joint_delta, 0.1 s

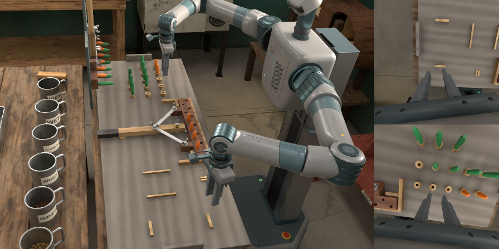R joints 83 62 -83 116 -92 92 -126, 524 -351 111, 0 0 -100, 0 -100 0, 30. L joints 116 75 -112 105 -83 91 -141, 517 513 180, 0 -1 -100, 19 -98 1, 34. Torso joints 745. Base. Camera 861 1321 1204, -21 -74 -64, -97 21 8

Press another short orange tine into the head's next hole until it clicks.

R488550505442492490393500 B500500500
